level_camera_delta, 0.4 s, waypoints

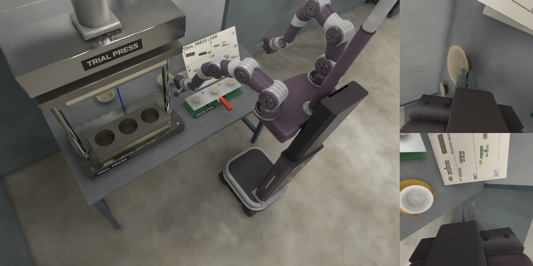R 454 1146 1341, -40 71 58, -41 -70 59, 16. L -91 1324 1166, -62 59 51, 46 80 -37, 7. Base. Camera 2209, 6 85 52, 100 -7 0

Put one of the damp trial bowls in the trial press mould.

R501500500 L585432405499495498493 B500500500
